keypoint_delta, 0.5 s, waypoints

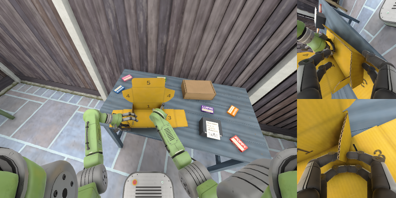R 81 760 444, 12 83 55, 92 12 -37, 0, tips 18 -8 130, 18 7 128, -18 6 128, -18 -5 128. L -109 703 345, 79 60 14, -55 78 -28, 77, tips 18 47 147, 18 -47 147, -18 -47 147, -18 50 146. Base. Head 0 52. Camera 1552, 0 79 62, 100 0 0

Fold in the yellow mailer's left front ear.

R501514498500501499500501499t500514490i500479487m500482487r500517487 L559502524492506481509497419i500500500m500499500r500494500 B500500500
